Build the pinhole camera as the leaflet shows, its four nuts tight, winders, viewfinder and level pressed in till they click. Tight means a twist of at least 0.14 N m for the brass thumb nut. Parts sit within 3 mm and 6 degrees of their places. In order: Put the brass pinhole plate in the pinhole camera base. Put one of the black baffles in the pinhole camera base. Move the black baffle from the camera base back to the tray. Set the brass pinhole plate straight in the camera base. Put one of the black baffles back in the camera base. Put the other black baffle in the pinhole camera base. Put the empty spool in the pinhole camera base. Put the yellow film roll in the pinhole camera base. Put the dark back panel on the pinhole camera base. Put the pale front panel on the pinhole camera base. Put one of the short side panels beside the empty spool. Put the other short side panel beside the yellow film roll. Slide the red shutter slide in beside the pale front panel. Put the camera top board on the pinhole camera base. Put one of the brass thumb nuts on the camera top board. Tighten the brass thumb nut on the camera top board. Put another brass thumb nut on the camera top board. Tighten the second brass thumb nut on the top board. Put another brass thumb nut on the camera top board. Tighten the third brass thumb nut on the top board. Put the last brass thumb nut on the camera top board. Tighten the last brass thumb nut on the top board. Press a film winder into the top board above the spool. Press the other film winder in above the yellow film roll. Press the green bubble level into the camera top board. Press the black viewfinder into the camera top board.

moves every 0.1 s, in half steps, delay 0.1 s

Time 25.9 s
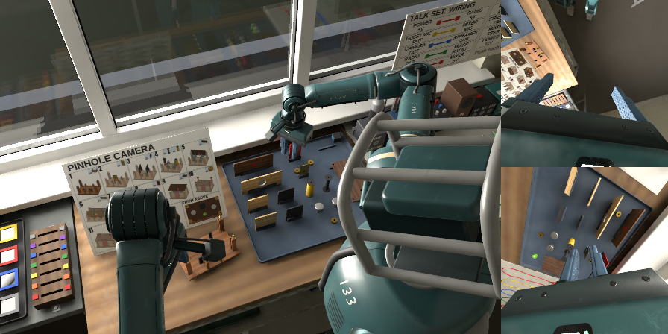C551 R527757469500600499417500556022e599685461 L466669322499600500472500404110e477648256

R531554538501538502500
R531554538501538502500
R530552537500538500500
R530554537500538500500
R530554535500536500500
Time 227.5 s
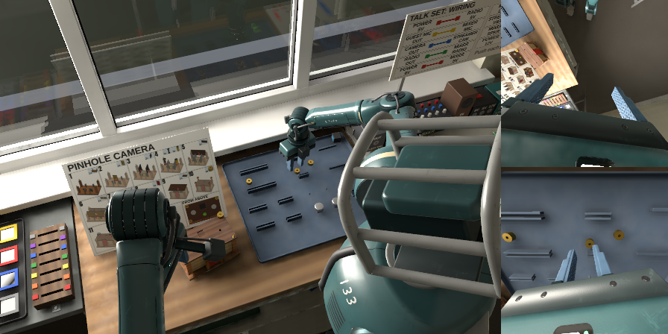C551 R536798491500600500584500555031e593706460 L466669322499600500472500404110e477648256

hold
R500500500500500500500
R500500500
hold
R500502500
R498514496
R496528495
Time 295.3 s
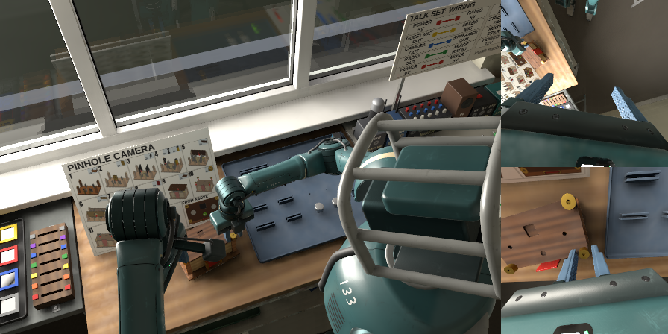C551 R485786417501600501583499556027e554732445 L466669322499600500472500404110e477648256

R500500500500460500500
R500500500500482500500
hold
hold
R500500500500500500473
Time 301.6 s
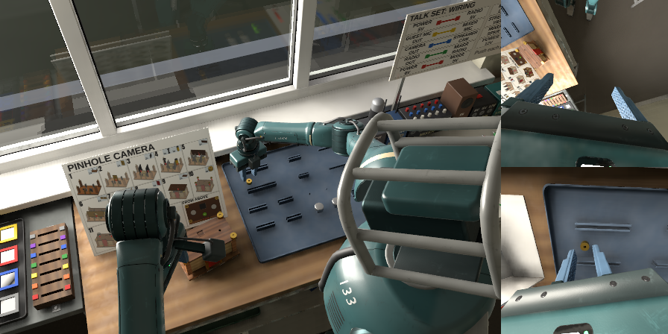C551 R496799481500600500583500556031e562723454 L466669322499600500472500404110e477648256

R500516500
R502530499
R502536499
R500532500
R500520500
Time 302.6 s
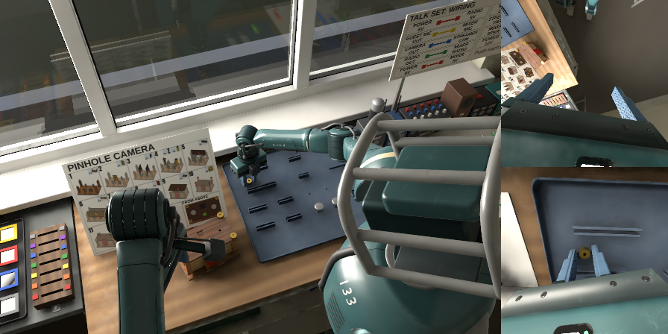C551 R496806481500600500583500556023e560726451 L466669322499600500472500404110e477648256

hold
hold
hold
R506478495
R513454490500496500500
R521434475500486500500
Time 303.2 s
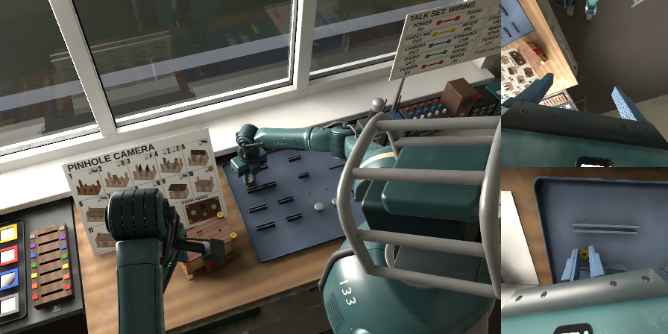C551 R497803481500600500583500556017e561726452 L466669322499600500472500404110e477648256

R527426459498474501500
R525434449497466499500
R519448447499464498500
R514462449499462498500
R510470451498460501500
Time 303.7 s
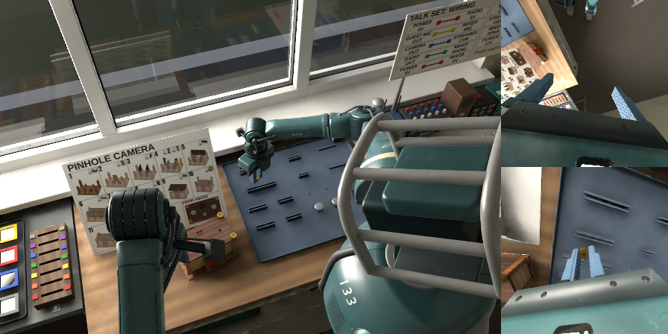C551 R503786468500600501562500578017e575715459 L466669322499600500472500404110e477648256

R507474453498460501500
R505478454500462500500
R503482454500462500500
R501484455500462500500
R500484458500462500500
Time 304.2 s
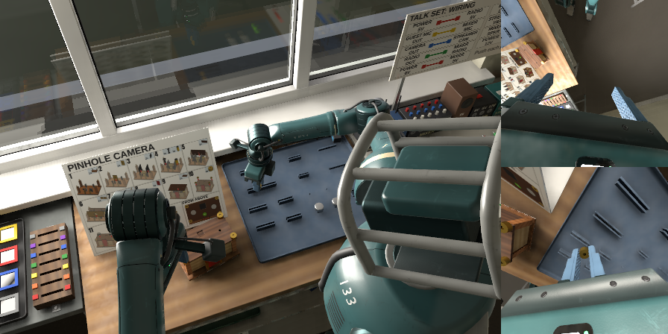C551 R504780455499600500530500595017e577712460 L466669322499600500472500404110e477648256

R498486459500462500500
R497488460500462500500
R494490459499462498500
R492490460499460498500
R489490463500462500500
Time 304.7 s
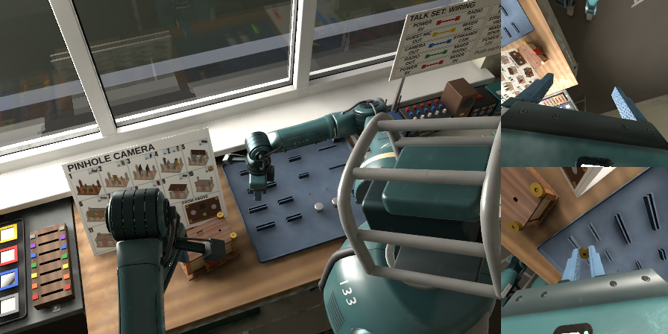C551 R502777444500600500495500600017e575713460 L466669322499600500472500404110e477648256

R490492465500462500500
R488494466500462500500
R485494467500462500500
R485496467500462500500
R481496469498460501500
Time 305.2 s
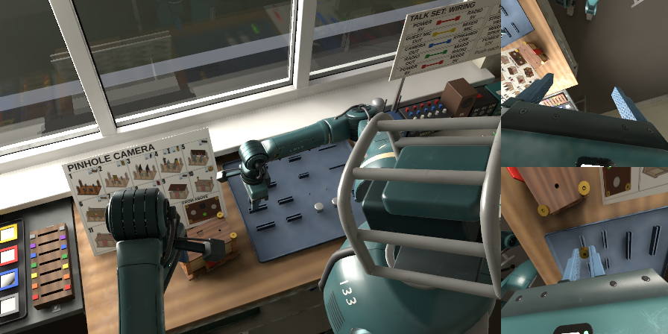C551 R499775436500600500463500593017e571715459 L466669322499600500472500404110e477648256

R480496472500460500500
R478496473500462500500
R477496473500462500500
R475498474500462500500
R473498475501462502500
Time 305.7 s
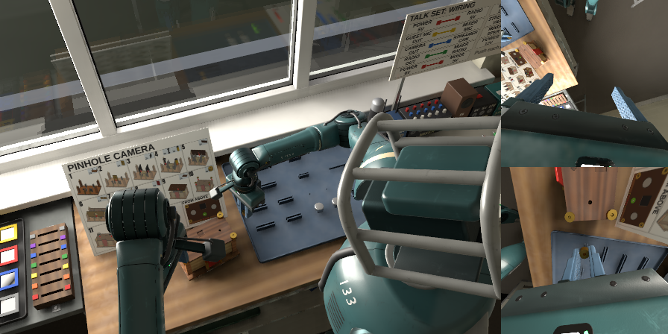C551 R494774429500600499432501574017e564718457 L466669322499600500472500404110e477648256

R472498478501462502500
R469498481500462500500
R467500482500462500500
R466500483500462500500
R466500483500462500500
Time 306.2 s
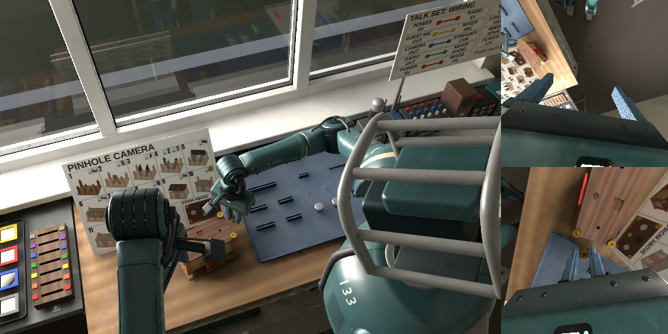C551 R485774424500600499411501545017e555721454 L466669322499600500472500404110e477648256

R464502484500462500500
R460502486501462502500
R458500486501460502500
R459500488502460499500
R457502489502462499500
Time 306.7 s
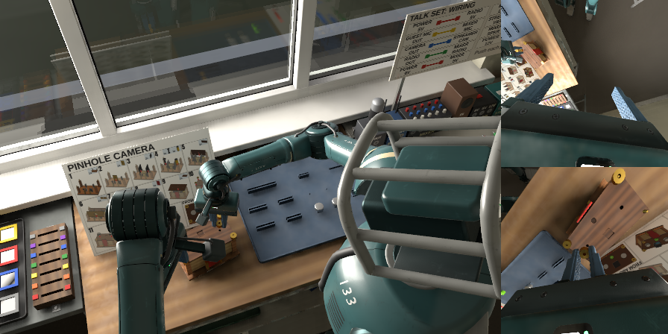C551 R475775420501600499401501511017e545721449 L466669322499600500472500404110e477648256

R456504490501462502500
R455504493501462502500e464502475
R455502493500462500500
R452502492500462500500
R450504492500462500500
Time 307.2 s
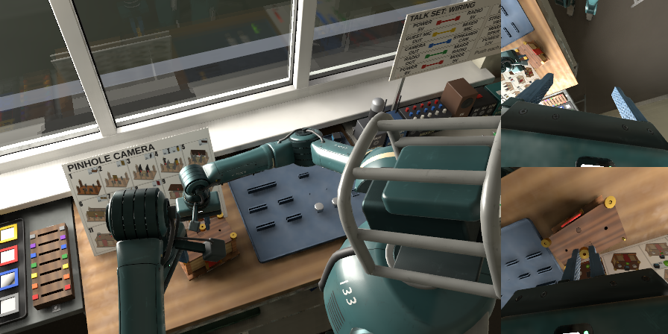C551 R461776417501600499404501472017e531720442 L466669322499600500472500404110e477648256

R451506494500462500500
R451506494501462502500
R450506497503462501500
R450506497503462501500
R454510495500464500500
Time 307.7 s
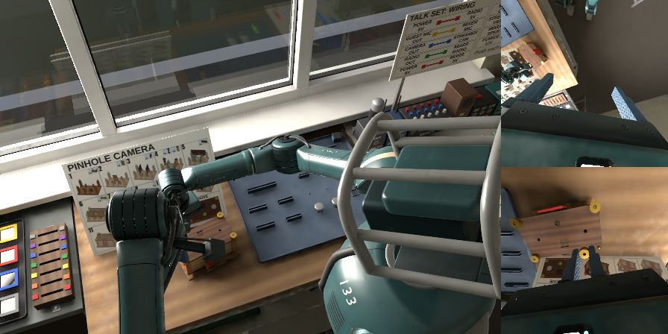C551 R448778416501600500420501440017e520716432 L466669322499600500472500404110e477648256

R465516496500472500500
R478518499501484502500
R491512500501492502500
hold
hold
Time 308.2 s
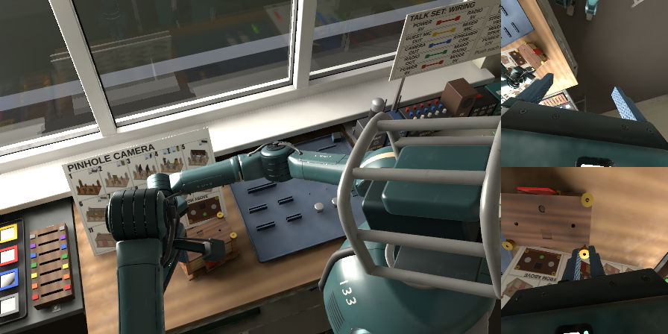C551 R443781416501600500430501429017e515716427 L466669322499600500472500404110e477648256

hold
R499504498
R496508497499502498500
R499510498
R499510498
R499512498
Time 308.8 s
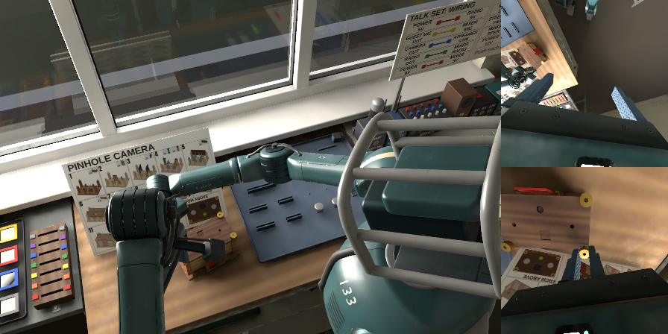C551 R442782415502600500429501430017e515716426 L466669322499600500472500404110e477648256

R499510498
R500510500
R501510502
R500512500
R500510500
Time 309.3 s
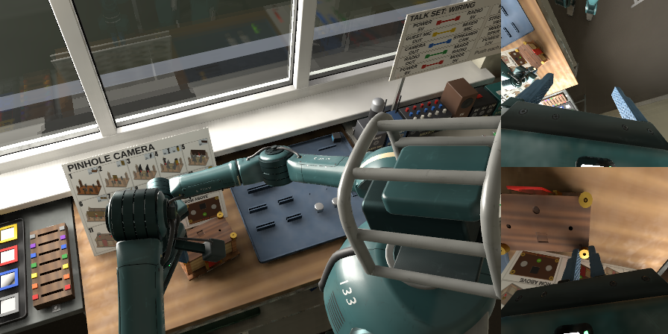C551 R442785415502600500429501430017e515717425 L466669322499600500472500404110e477648256

R500506500
R500500500
hold
hold
hold
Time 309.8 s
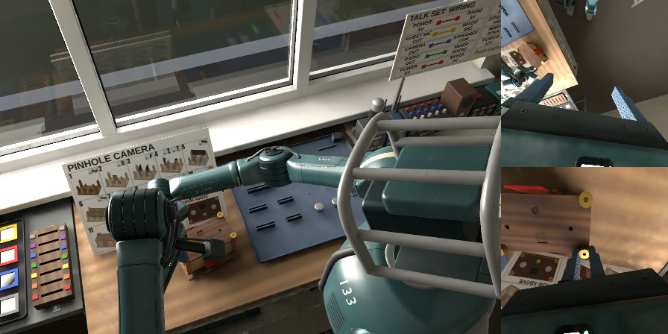C551 R442786415502600500429501430017e514717424 L466669322499600500472500404110e477648256

hold
hold
R500500500500544500500
R499500498500592500500
R499500498500612500500
R499500498500610500500
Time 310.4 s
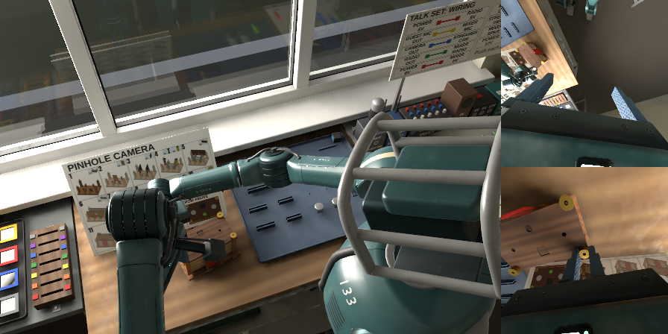C551 R443786415502600499406502466017e515717424 L466669322499600500472500404110e477648256

R499500498501610502500
R499500498501612502500
R499500498500614500500
R499500498500614500500e502514490
R499500498500612500500
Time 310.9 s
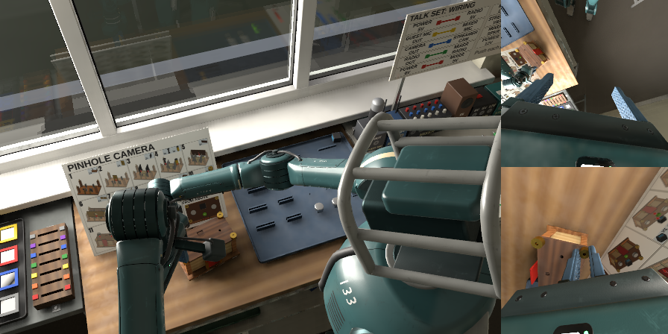C551 R443786415502600499429502571017e515720423 L466669322499600500472500404110e477648256

R499500498500612500500
R499500498500612500500
R497500499500612500500
R497500499500612500500
R497500499501612502500
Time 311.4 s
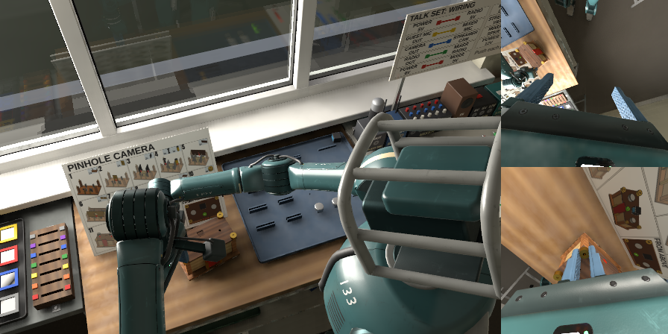C551 R443786415502600499515501599017e515722421 L466669322499600500472500404110e477648256

R497500499503610501500e503514488
R497500499502612499500
R498500501500612500500
R500500500500612500500
R500500500500612500500
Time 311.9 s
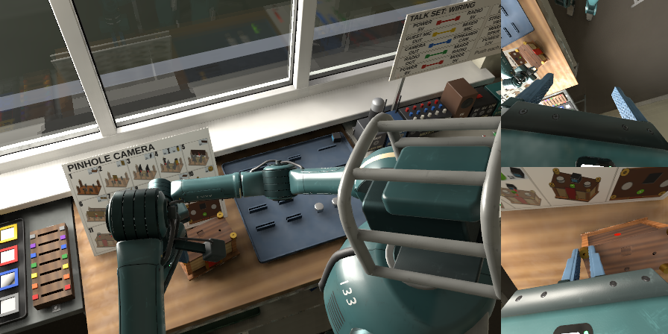C551 R443786415502600499593499538017e516725419 L466669322499600500472500404110e477648256

R500500500500612500500
R500500500500612500500
R500500500502612499500
R500500500502612499500
R500500500500610500500
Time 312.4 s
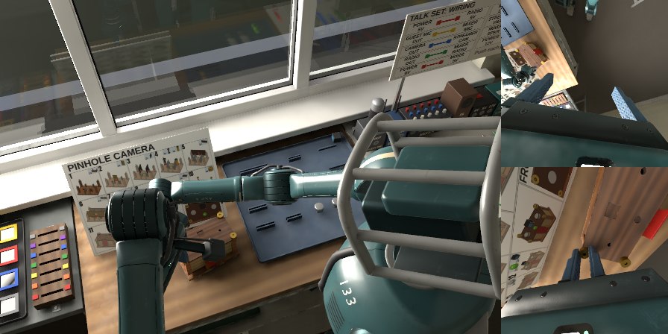C551 R442786415502600499580498440017e516727416 L466669322499600500472500404110e477648256

R500500500500596500500
R500500500500582500500
R499500498500570500500e500512476
R499500498500544500500
R499500498500516500500
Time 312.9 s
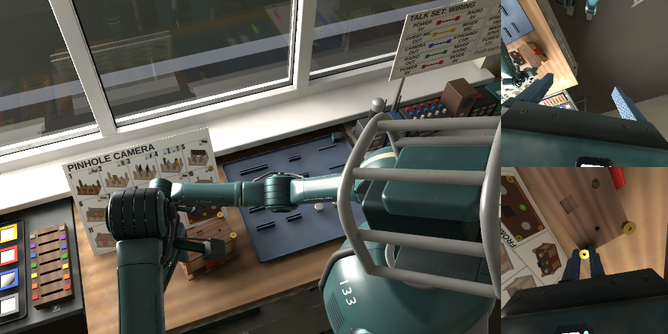C551 R442786415501600499512499401017e516729412 L466669322499600500472500404110e477648256

hold
R500500500500500500500
R500500500500500500514
R500500500500488500510
R500500500500472500500
R500500500500440500500
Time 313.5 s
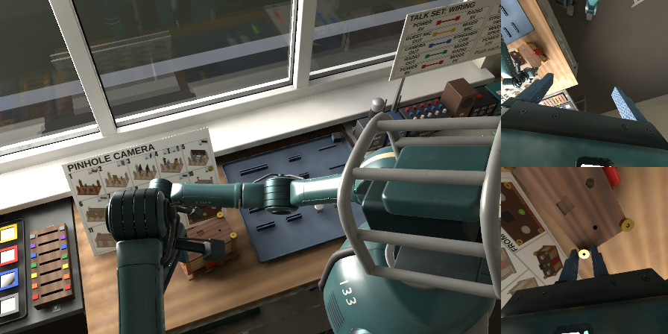C551 R442786415501600499517499401027e516729412 L466669322499600500472500404110e477648256

R500500500500410500500e499484527
R500500500500394500500
R501500502500392500500
R500500500498390501500
R500500500498390501500
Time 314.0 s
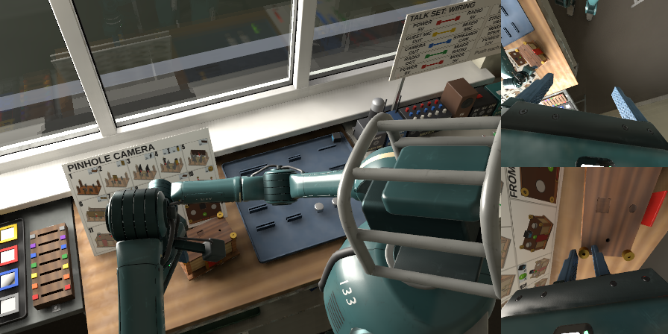C551 R443786415502600500580498440027e516726417 L466669322499600500472500404110e477648256

R500500500500390500500
R498500501500392500500
R498500501500390500500
R500500500500390500500
R500500500500390500500
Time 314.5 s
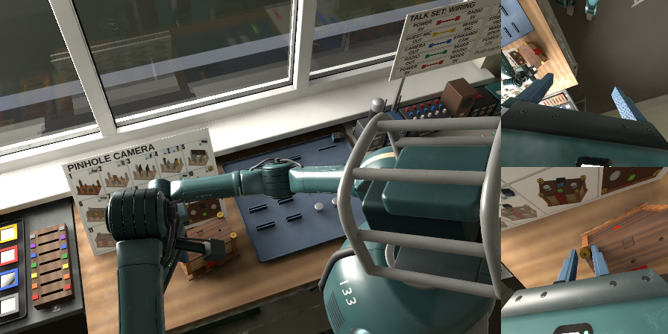C551 R442786415502600500593499537027e516723420 L466669322499600500472500404110e477648256

R500500500500392500500
R500500500500390500500
R500500500498390501500
R500500500497392499500
R500500500499392498500e497494499
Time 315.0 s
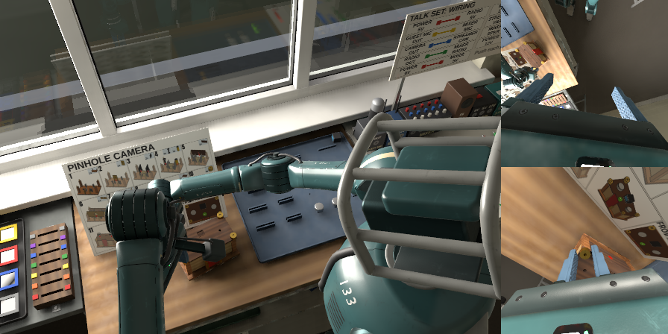C551 R442786415501600499508501600027e515720423 L466669322499600500472500404110e477648256

R500500500500390500500
R500500500500390500500
R501498502500390500500
R500498500498390501500
R500500500498390501500
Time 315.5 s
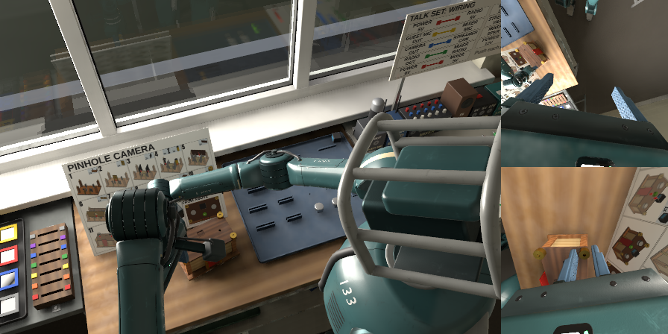C551 R442786415502600500426501567027e515718423 L466669322499600500472500404110e477648256

R500500500500390500500
R500500500500390500500
R500500500500390500500
R500500500500392500500e500498500
R500500500500394500500
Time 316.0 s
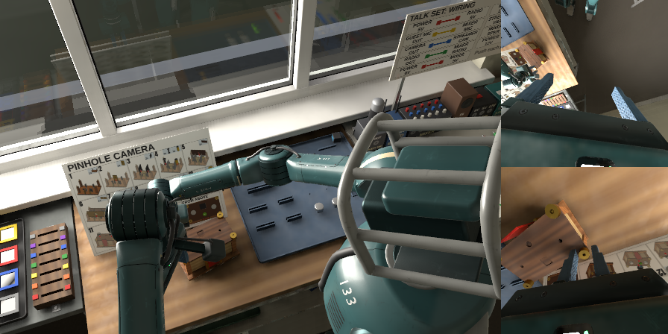C551 R442786415501600499404501472027e514716425 L466669322499600500472500404110e477648256

R500500500499420498500
R501500502500452500500
R500500500500480500500
R500502500500494500500
R499500498
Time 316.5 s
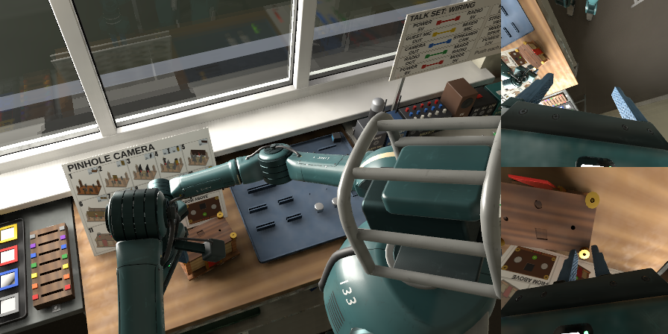C551 R443786415501600499437500422027e514715425 L466669322499600500472500404110e477648256

R500500500500500500473
hold
hold
hold
R500500500500506500500
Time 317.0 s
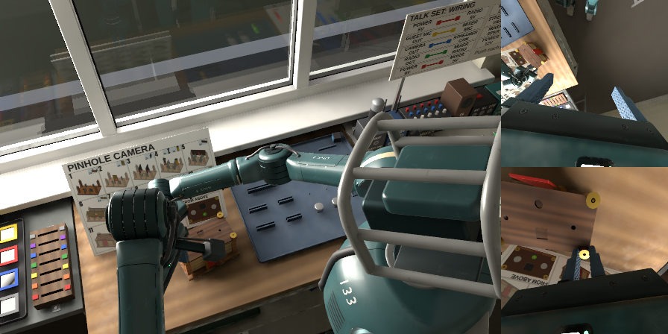C551 R443786415501600499437500422017e514715425 L466669322499600500472500404110e477648256

R500500500500540500500
R500500500500580500500
R499500498500602500500
R499500498500604500500
R499500498500604500500
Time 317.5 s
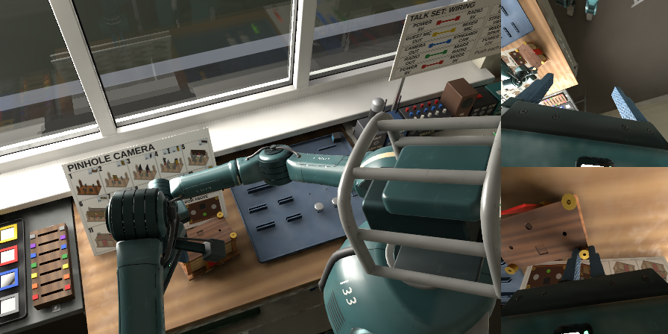C551 R443786415501600499408501461017e514716425 L466669322499600500472500404110e477648256

R499500498500606500500
R499500498500608500500e501512493
R499500498500606500500
R499498498500604500500
R499498498500604500500
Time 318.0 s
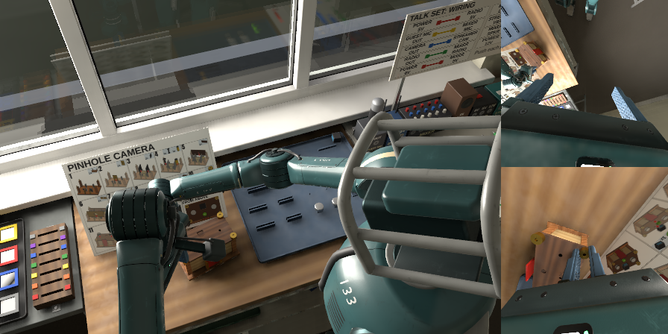C551 R443786415501600499416502554017e515718424 L466669322499600500472500404110e477648256

R499498498502606499500
R497498499502606499500
R497498499500606500500
R497498499500606500500
R500498500501606502500e504516494
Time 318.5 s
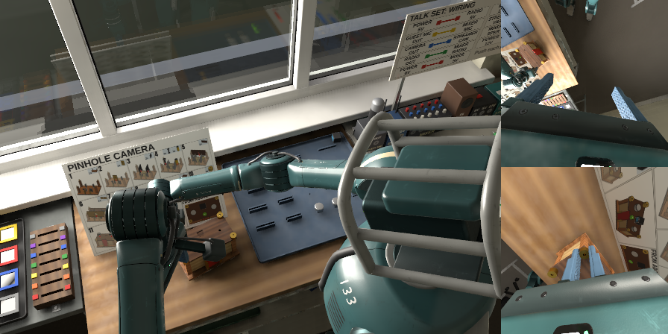C551 R443786415502600499498501600017e515720422 L466669322499600500472500404110e477648256

R500498500501606502500
R500498500500606500500
R500498500500606500500
R500498500500606500500
R500498500500606500500
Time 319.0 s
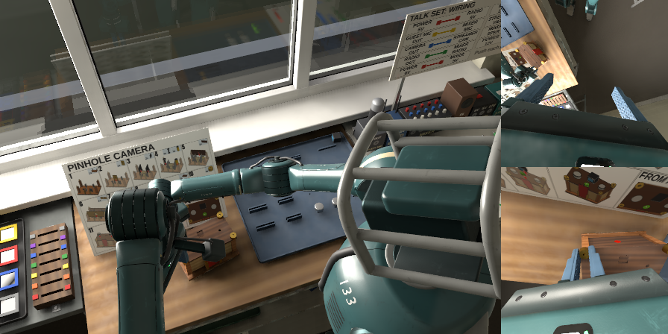C551 R442786415501600499582499557017e516723420 L466669322499600500472500404110e477648256

R500498500500606500500
R500498500502604499500
R500498500502606499500
R500498500500606500500e502512486
R500498500500606500500
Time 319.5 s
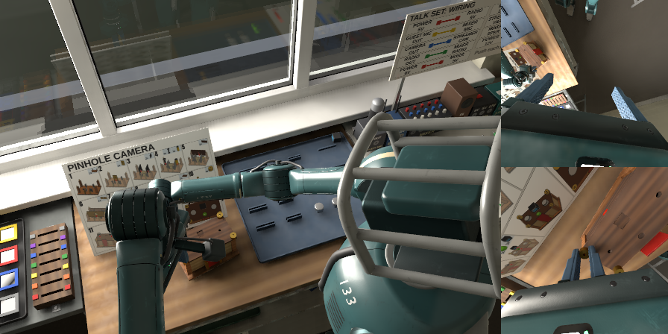C551 R442786415501600500593498464017e516725418 L466669322499600500472500404110e477648256

R500498500500602500500
R500498500500588500500
R500498500500570500500
R499498498500562500500
R499498498500550500500e500514476
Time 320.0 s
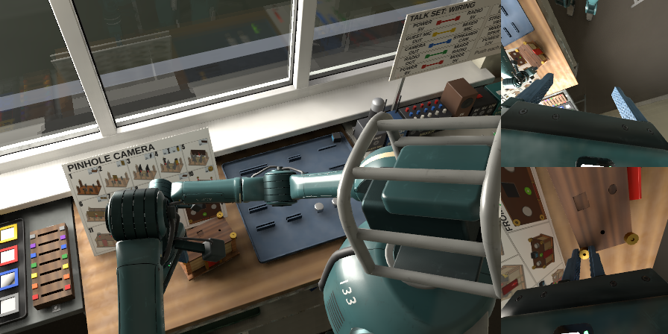C551 R442786415501600499535499406017e516727416 L466669322499600500472500404110e477648256

R501498497500528500500
R501498497
hold
hold
hold
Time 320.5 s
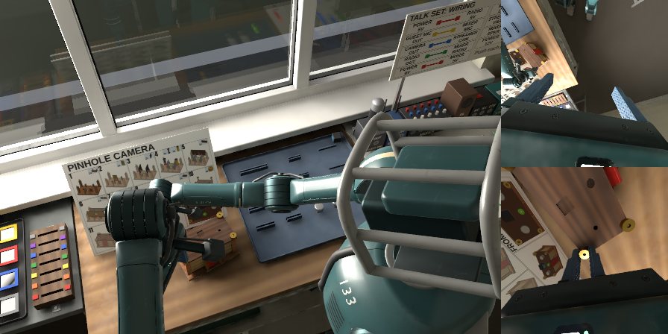C551 R442786415501600499512499401017e516729412 L466669322499600500472500404110e477648256

R500498500500486500515
R500498500500468500510
R501500502500436500500
R501500502500406500500
R501500502500394500500
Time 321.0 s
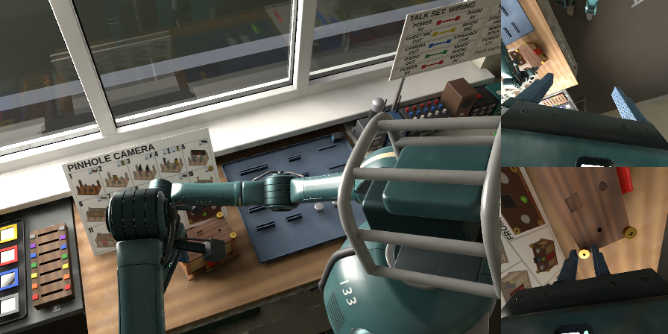C551 R442786415501600499545499411027e516728414 L466669322499600500472500404110e477648256

R500500500500390500500
R500500500500390500500
R500500500500390500500
R500500500500390500500
R500500500500390500500
